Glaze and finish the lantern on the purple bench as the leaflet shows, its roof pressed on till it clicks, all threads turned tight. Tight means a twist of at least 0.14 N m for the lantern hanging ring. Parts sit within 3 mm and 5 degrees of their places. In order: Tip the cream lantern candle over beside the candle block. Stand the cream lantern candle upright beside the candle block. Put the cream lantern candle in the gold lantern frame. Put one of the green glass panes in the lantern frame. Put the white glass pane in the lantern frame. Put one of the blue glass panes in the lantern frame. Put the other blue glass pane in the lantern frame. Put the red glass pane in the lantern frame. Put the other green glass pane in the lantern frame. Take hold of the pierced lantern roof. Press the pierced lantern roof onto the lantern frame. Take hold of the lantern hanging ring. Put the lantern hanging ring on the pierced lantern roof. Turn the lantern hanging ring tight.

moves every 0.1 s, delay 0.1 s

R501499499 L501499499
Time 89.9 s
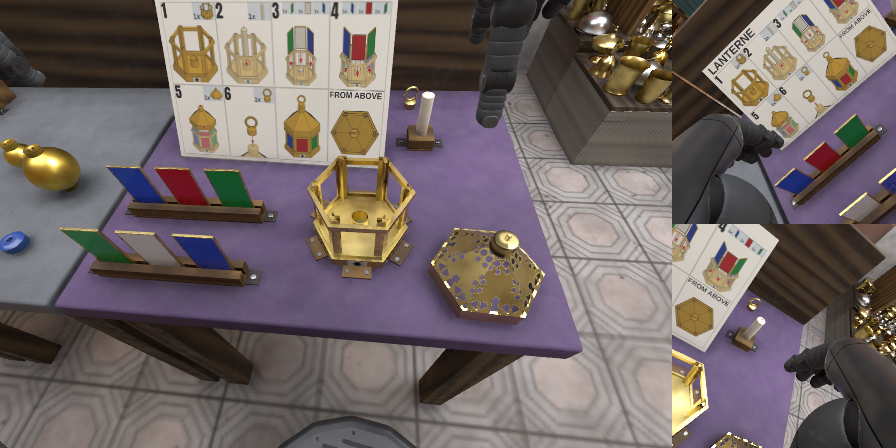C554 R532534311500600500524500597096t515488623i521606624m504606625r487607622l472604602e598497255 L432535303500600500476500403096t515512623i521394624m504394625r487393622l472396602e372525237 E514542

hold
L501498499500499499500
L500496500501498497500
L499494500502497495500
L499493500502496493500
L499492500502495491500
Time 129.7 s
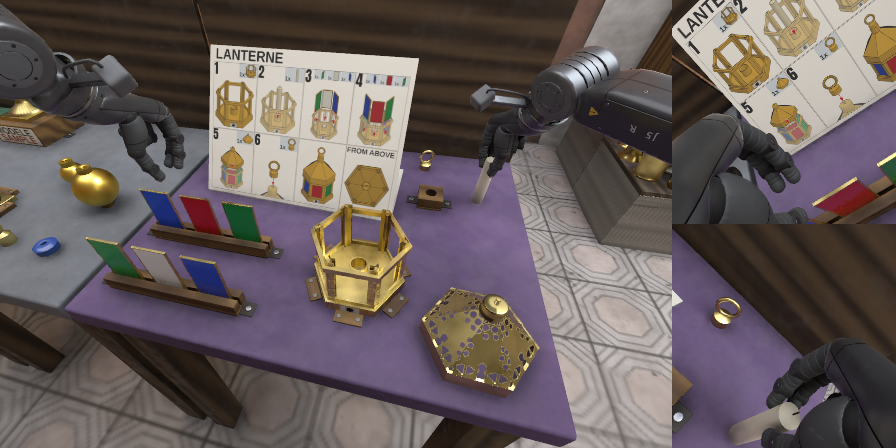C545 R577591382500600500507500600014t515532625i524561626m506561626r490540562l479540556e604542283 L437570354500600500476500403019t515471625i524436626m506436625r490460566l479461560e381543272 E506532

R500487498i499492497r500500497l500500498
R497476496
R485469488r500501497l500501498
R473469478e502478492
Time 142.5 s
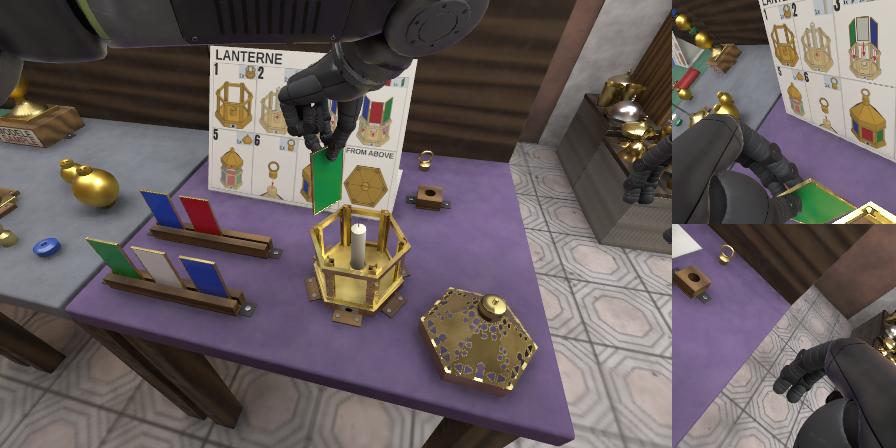C545 R593563317500600500510500600048t515515625i523578626m506579626r490540566l479539560e637536232 L500557342494600506572509431000t515459624i524447625m506446625r490457556l478458551e447507294 E506532

L499502500500498499500
L498505500499496497500
L498507500498495496500
L498508500498496496500
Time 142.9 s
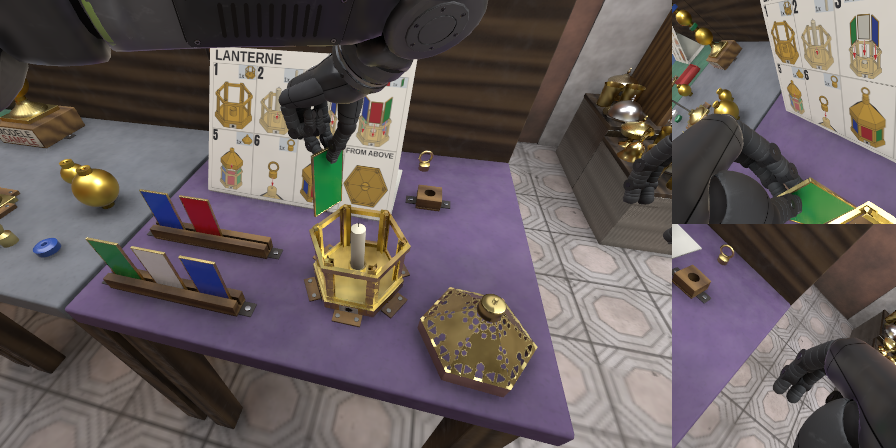C545 R593564317500600500510500600048t515515625i523578626m506579626r490540566l479539560e637536232 L500558342495600505573507432000t515459624i524447625m506446625r490457556l478458551e447508294 E506532

L499509499
L499510499500499499500
L499511499
L499510499
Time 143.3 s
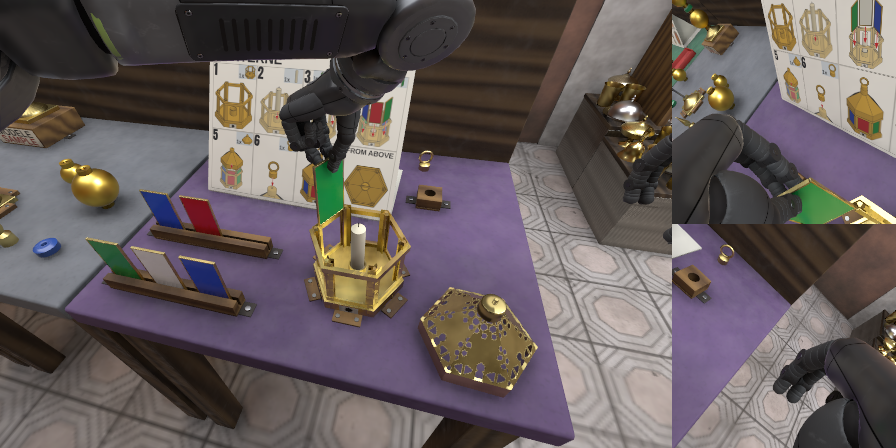C545 R593564317500600500510500600048t515515625i523578626m506579626r490540566l479539560e637536232 L501562342499600504576503435000t515459624i524447625m506446625r490457556l478458551e447510296 E506532

L499506499
hold
hold
hold
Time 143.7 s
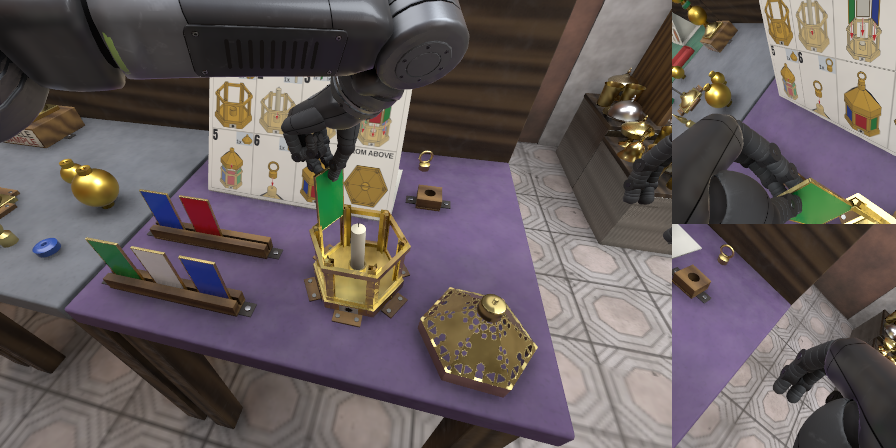C545 R593564317500600500510500600048t515515625i523578626m506579626r490540566l479539560e637536232 L501565343499600504576503435000t515459624i524447625m506446625r490457556l478458551e446511296 E506532

L499507499
L499517499e501505503
L499528499
L499532499
L499531499
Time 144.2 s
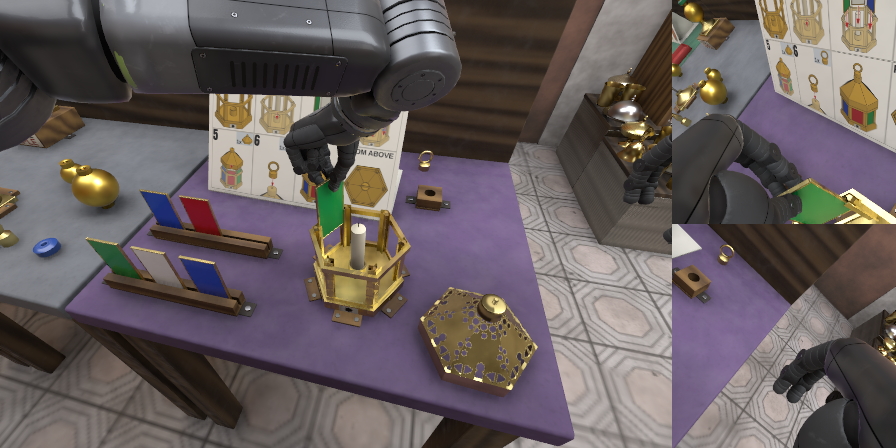C545 R593564317500600500510500600048t515515625i523578626m506579626r490540566l479539560e637536232 L501571343499600504576503435000t515459624i524447625m506446625r490457556l478458551e447513298 E506532

L498526499i493525486
L498518499
L499512499t506468484i495519491m499515492
L499506499t502488496i498507497m500505497
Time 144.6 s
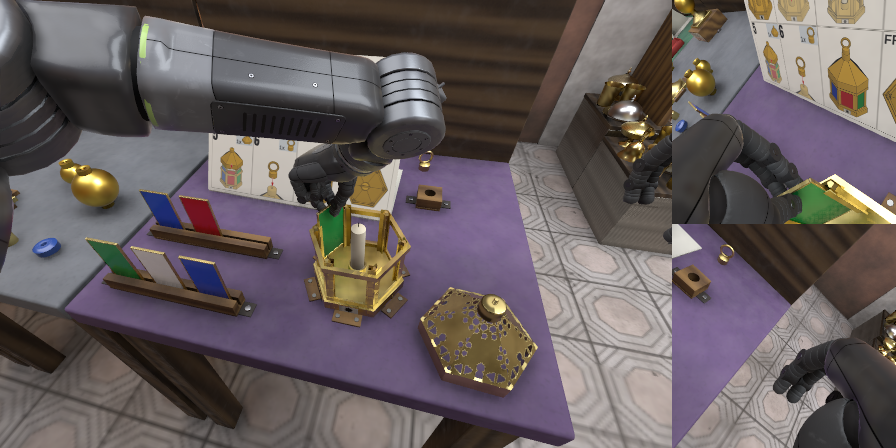C545 R593564317500600500510500600048t515515625i523578626m506579626r490540566l479539560e637536232 L500583342499600504576503435000t515459624i524447625m506446625r490457556l478458551e447519300 E506532

Lt500501500i500499500m501500500
Li500499500m502499500
Lt500501500i500498500m500498500
Lt500502500i500498500m500498500
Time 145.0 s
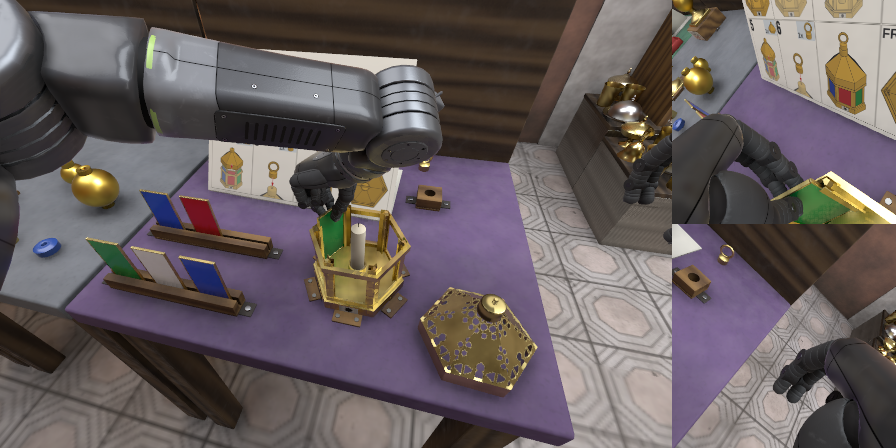C545 R593564317500600500510500600048t515515625i523578626m506579626r490540566l479539560e637536232 L500584343499600504576503435002t515462625i524445626m506444625r490457556l478458551e447520301 E506532

Lt500506499i500495499m500495499r500501501l500501501
Lt500510499i500491499m500491499r500501502l500500503
Lt500507500i500493500m500493500r500502506l501502505
Lm500497501r500501504l501501503
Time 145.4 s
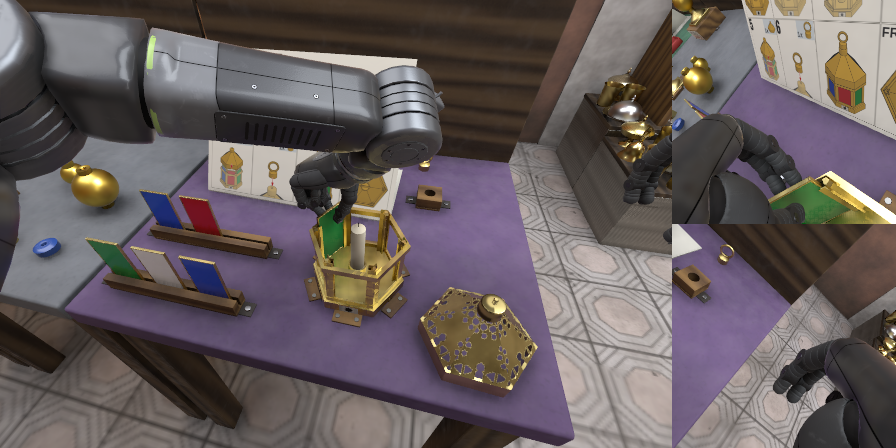C545 R593564317500600500510500599048t515515625i523578626m506579626r490540566l479539560e637536232 L500584343499600504576503435016t515468624i524438625m506437624r490458558l478459553e447520301 E506532

Lr500501507l501502504
hold
Lr500501503l501501503
Lr500500502
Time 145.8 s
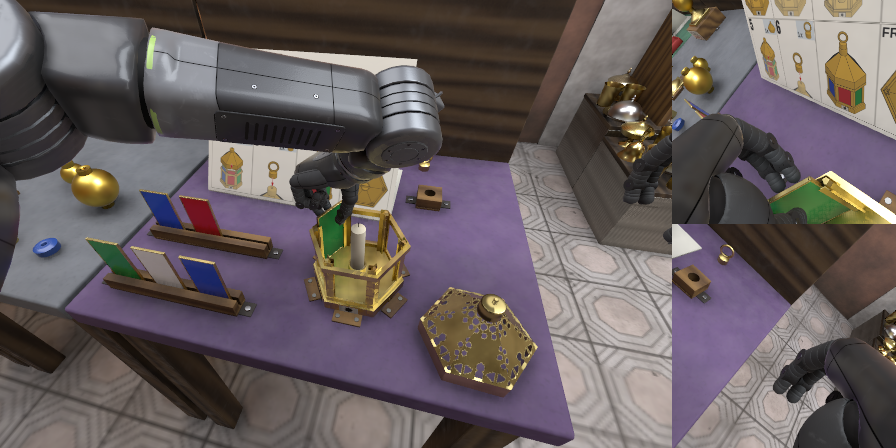C545 R593564317500600500510500600048t515515625i523578626m506579626r490540566l479539560e637536232 L500584343499600504576503435020t515471624i524436625m506436626r490460565l479461558e447520301 E506532

Ll500500501
hold
L499493499
L499481499e501490495
L492473497500503500500e491485492
L480474494500509500500e473485490
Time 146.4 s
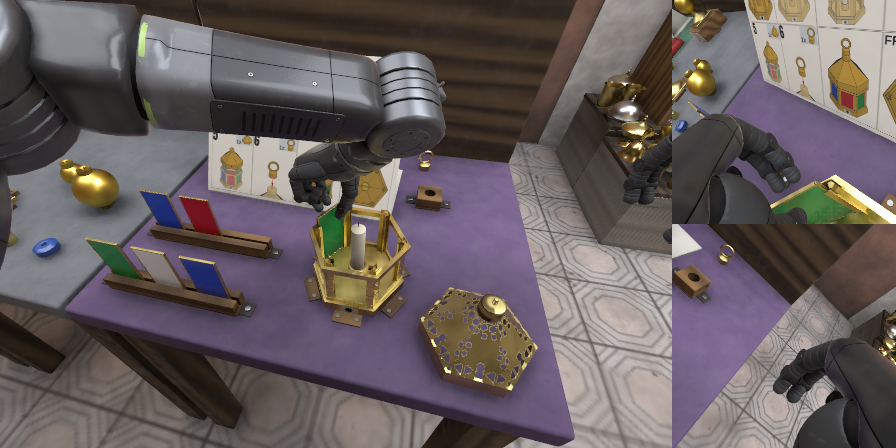C545 R593564317500600500510500600048t515515625i523578626m506579626r490540566l479539560e637536232 L500580342499600504576503435019t515471624i524436625m506436626r490460566l478461559e447518300 E506532

L467483491499515500500e456491490
L460492490499518500500e446496488
L457498489499520500500e443500485
L458500489499520500500e443504482
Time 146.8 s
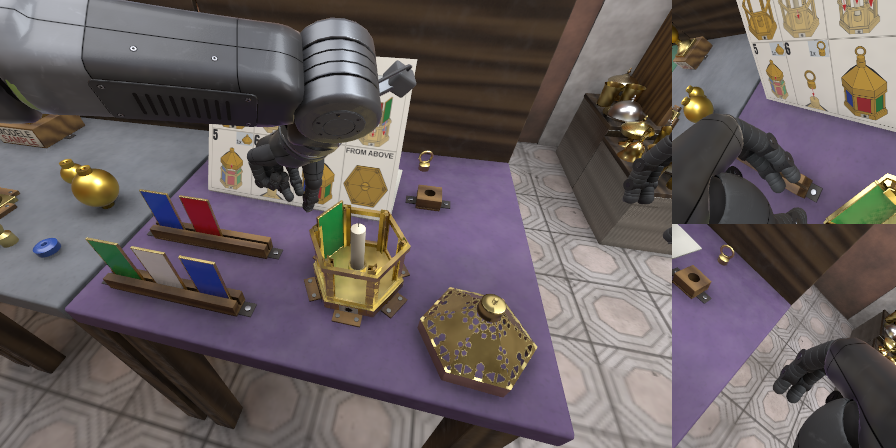C545 R593563317500600500510500600048t515515625i523578626m506579626r490540566l479539560e637536232 L488574339499600503561503421019t515471624i524436625m506436626r490460566l478461559e431514296 E506532

L459500488500520500500e443509479
L459500488500520500500e444512475
L457500488499520500500
L457500489499520500500
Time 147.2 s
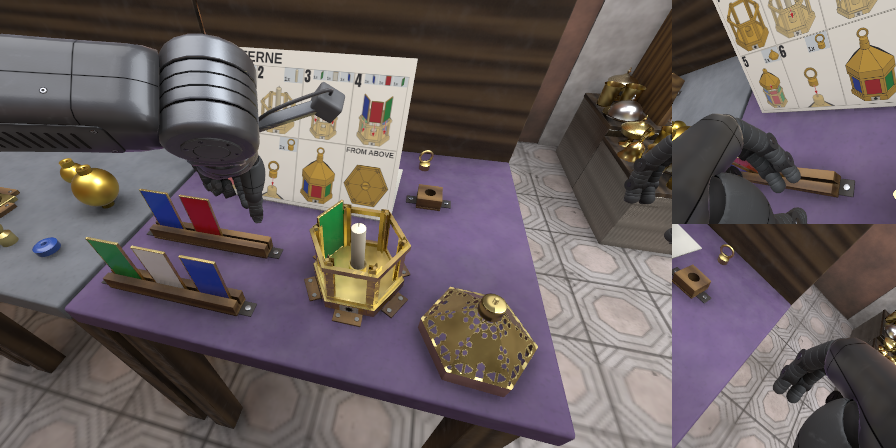C545 R593563317500600500510500600048t515515625i523578626m506579626r490540566l479539560e637536232 L471575335500600503536503407019t515470624i524436625m506436626r490460566l478461559e408516287 E506532

L457500489499520500500
L458500489499520501500
L458500488499520501500
L458500488499520500500e461532456
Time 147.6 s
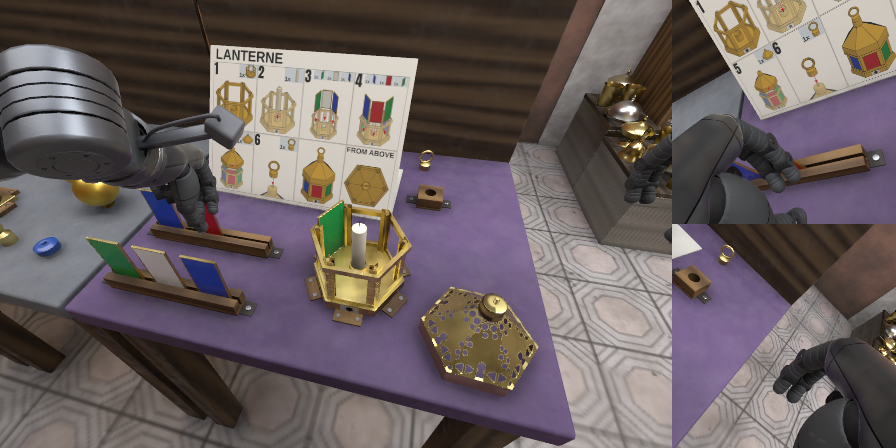C545 R593563317500600500510500600048t515515625i523578626m506579626r490540566l479539560e638536232 L453575330500600501506501400019t515470624i524436625m506436626r490460566l478461559e383530269 E506532

L458500489499520500500e467532456
L459502489500520500500
L468507491500516500500
L480512494500510500500
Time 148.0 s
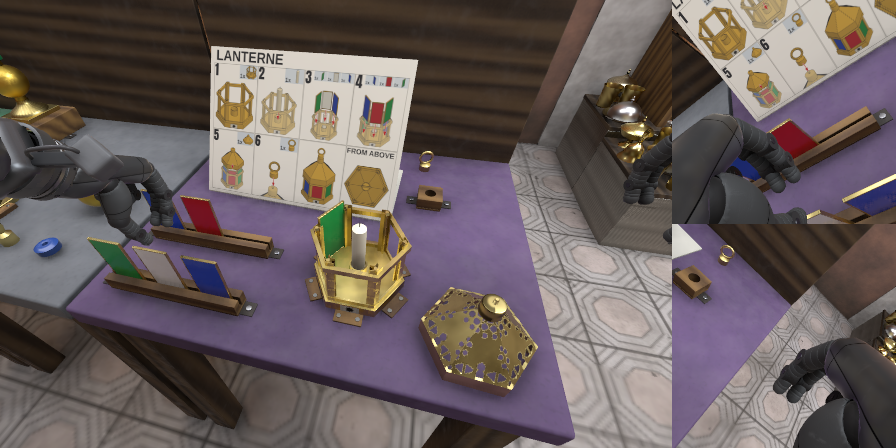C545 R593564317500600500510500600048t515515625i523578626m506579626r490540566l479539560e638536232 L439576327500600501482501402019t515470624i524436625m506436626r490460566l478461559e373540256 E506532

L491512497
L497506498499501501500
L500501499
hold
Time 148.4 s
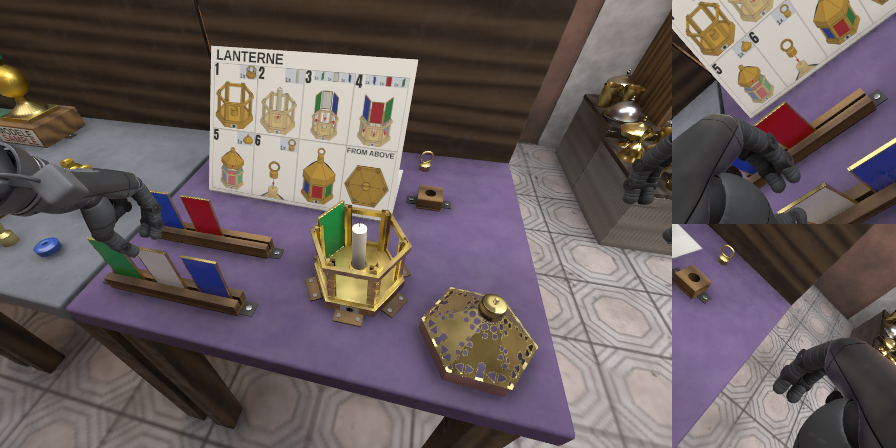C545 R594564317500600500510500599048t515515625i523578626m506579626r490540566l479539560e638536232 L435580325500600500476500403019t515470624i524436625m506436626r490460566l478461559e370546250 E506532

hold
L500507500501500500500t500497500i500503500m500503500
L500515501t500495500i500505500m500505500
L500518500t500495500i500506500m500505500
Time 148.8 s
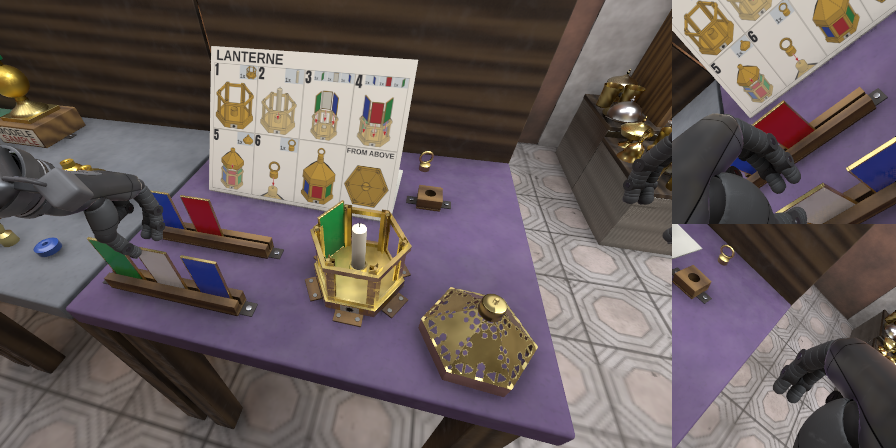C545 R593564317500600500510500600048t515515625i523578626m506579626r490540566l479539560e638536232 L435582326500600500476500403017t515469624i524438626m506437626r490460566l478461559e370546250 E506532

L500515499t500495500i500506500m500506500
L500508499t500495500i500506500m500506500
Lt500495500i500506500m500506500
L500499499t500495500i499506500m500506500
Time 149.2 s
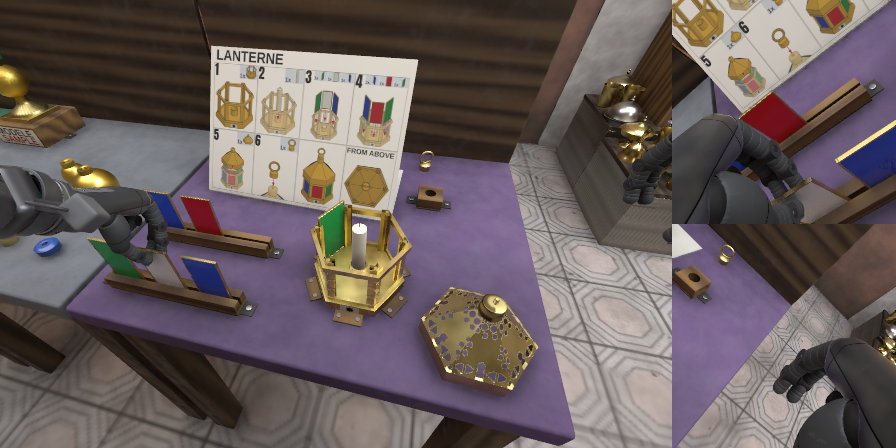C545 R593564317500600500510500600048t515515625i523578626m506579626r490540566l479539560e638536232 L435587326500600500476500403003t515463625i524445626m506445626r490460566l478461559e370548250 E506532

Lt501492497i499504498m500504498r500500499
Lt503476489i497511494m499510493r500500497l501499498
Lt506462478i495518490m498517488
Lt506459475i494520489m498519487r500500497l501499497
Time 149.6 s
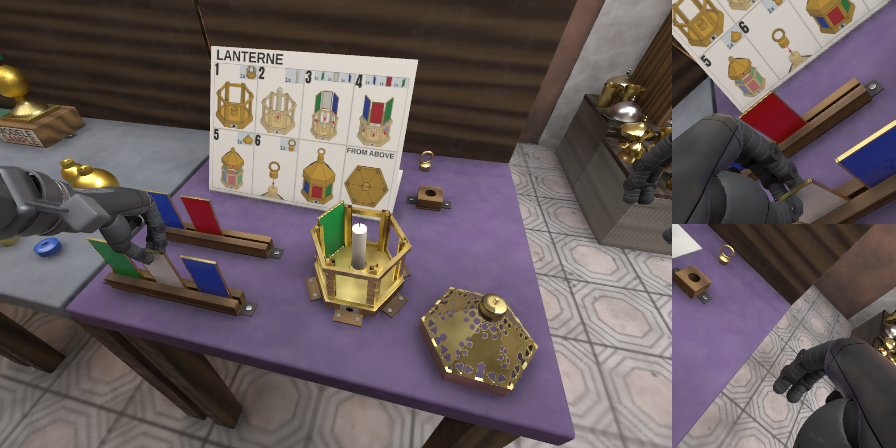C545 R593564317500600500510500600048t515515625i523578626m506579626r490540566l479539560e638536232 L435588326500600500476500403000t515461624i524447625m506447625r490460564l479461558e370548250 E506532

Lt506461476i494521489r500500497
Lm498520488l500500498
L500492499r500500497l500500498
L500480499l500500498
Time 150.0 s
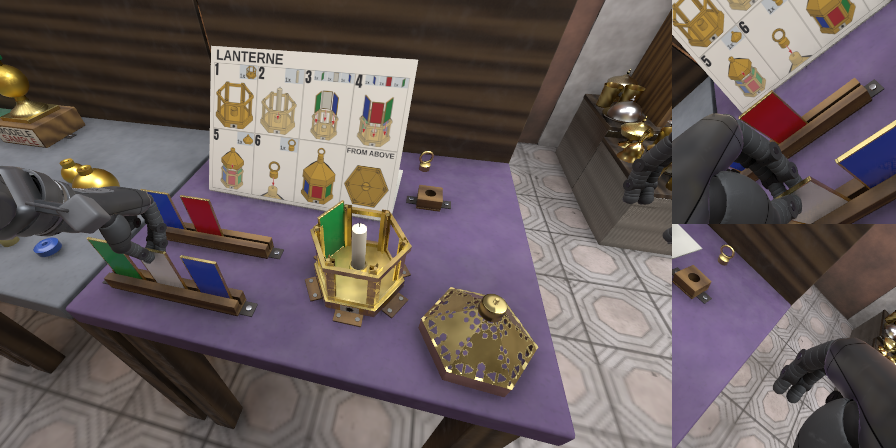C545 R593564317500600500510500600048t515515625i523578626m506579626r490540566l479539560e638536232 L435587326500600500476500403000t515459623i524447625m506447625r490460561l479460555e370548250 E506532

L500465499
L500452499r500499497l500499498
L501444499501500500500e505481507
L501440499e506476507
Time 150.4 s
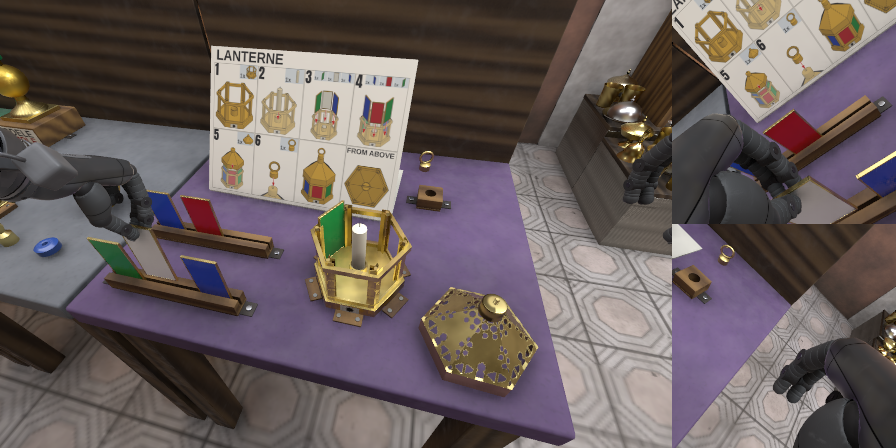C545 R593563317500600500510500600048t515515625i523578626m506579626r490540566l479539560e638536232 L435570326500600501476501403000t515459623i524447625m506447625r490459558l478459553e371543252 E506532

L511446502501500500500t506462477r500499498l500499498e510470512
L527458506501500500500
L544475510501500500500
L554488513502500500500
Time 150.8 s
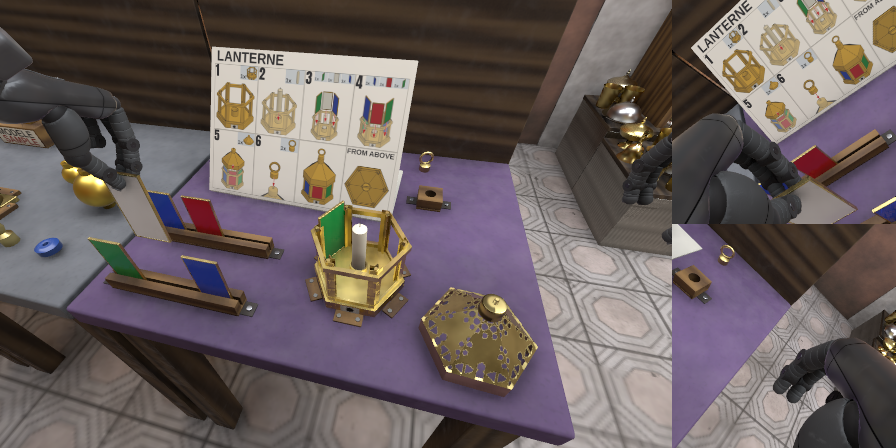C545 R594564318500600500510500599048t515515625i523578626m506579626r490540566l479539560e638536233 L442554328500600502476502403000t515459623i524447625m506447625r490458556l478458551e375534257 E506532

L557497514
L557500513502500499500e534472532
L558501513e538473531
L557500513502500499500e541476530
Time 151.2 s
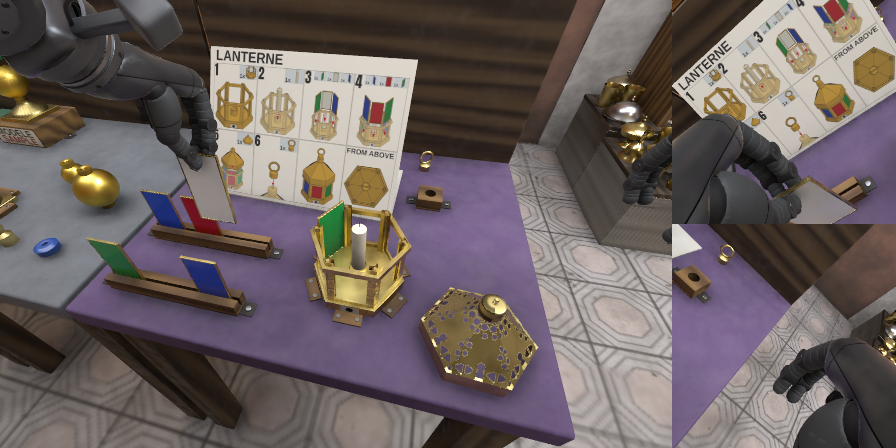C545 R593564317500600500510500599048t515515625i523578626m506579626r490540566l479539560e637536232 L464553334500600504476504403000t515459623i524447625m506447625r490458556l478458551e387521270 E506532

L558500513502500499500e544479530
L557500513e546482528
L557500513502500499500e549485526
L557500514e551489524
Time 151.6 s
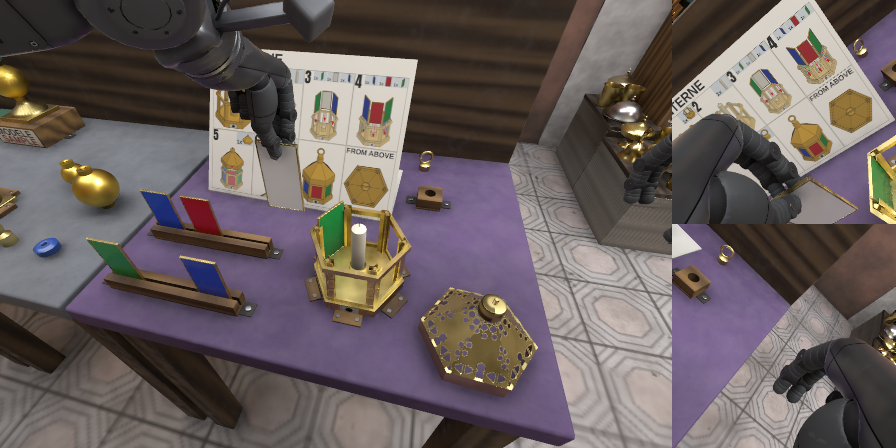C545 R593564317500600500510500599048t515515625i523578626m506579626r490540566l479539560e637536232 L490553340501600506476506403000t515459623i524447625m506447625r490458556l478458551e410511284 E506532

L555500513502500499500e551492521
L552500512e549495518
L541503509502501499500e539499514
L526507506e525501509
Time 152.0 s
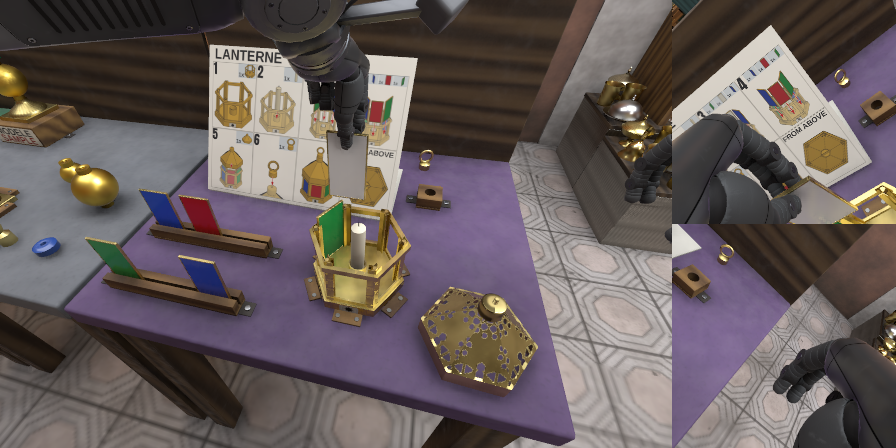C545 R593563317500600500510500599048t515515625i523578626m506579626r490540566l479539560e637536232 L509554345502600507476507403000t515459623i524447625m506447625r490458556l478458551e425508290 E506532

L511509503e511504506
hold
hold
hold
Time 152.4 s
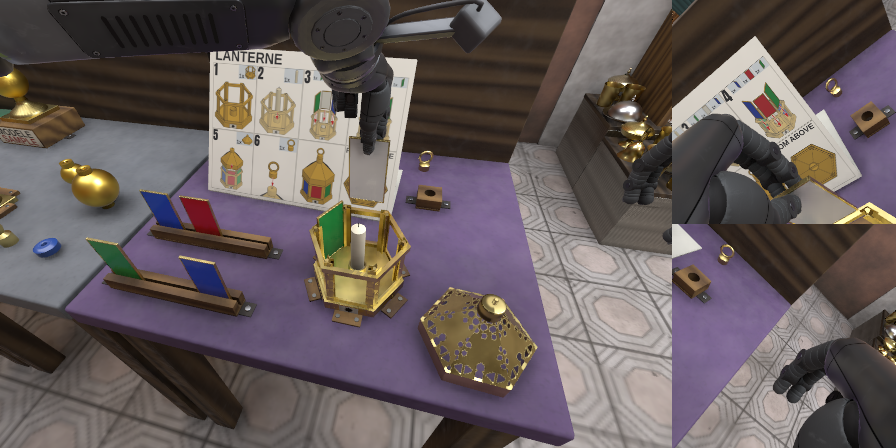C545 R593564317500600500510500600048t515515625i523578626m506579626r490540566l479539560e637536232 L514557346502600508476508403000t515459623i524447625m506447625r490458556l478458551e431509293 E506532

hold
L499505499500499500500
L498511499
L498514499500499499500
L498512499500499499500
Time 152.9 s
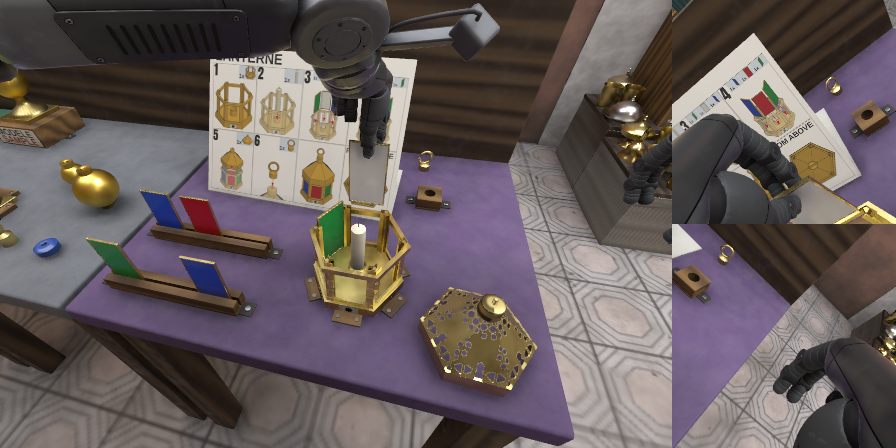C545 R593564317500600500510500600048t515515625i523578626m506579626r490540566l479539560e637536232 L514559346502600508476508403000t515459623i524447625m506447625r490458556l478458551e431510294 E506532

L498511499
L499510499
L499506499
hold
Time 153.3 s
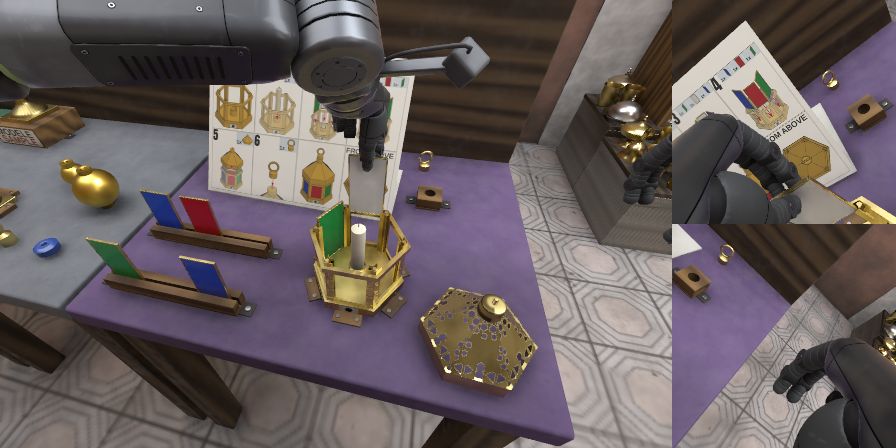C545 R593564317500600500510500600048t515515625i523578626m506579626r490540566l479539560e637536232 L514564346503600508477508403000t515459623i524447625m506447625r490458556l478458551e431512295 E506532

hold
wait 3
L498498500
hold
hold
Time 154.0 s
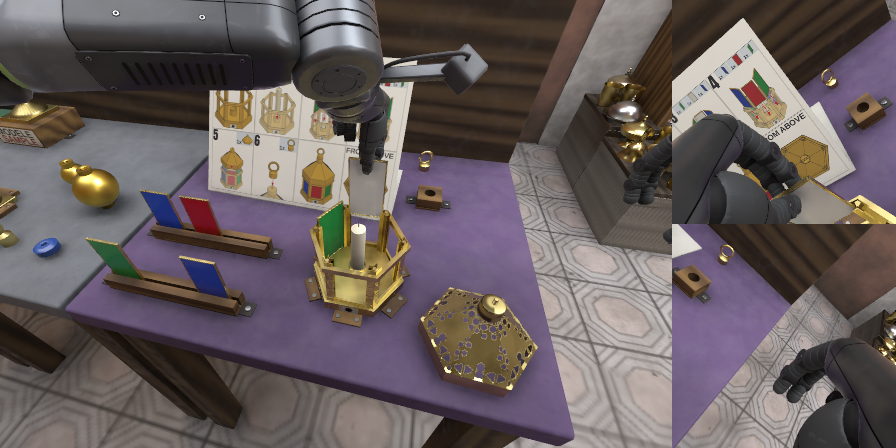C545 R593564317500600500510500600048t515515625i523578626m506579626r490540566l479539560e637536232 L514565346503600508477508403000t515459623i524447625m506447625r490458556l478458551e431512295 E506532

hold
L499508499
L499518499e502504503
L499529499
L499532499
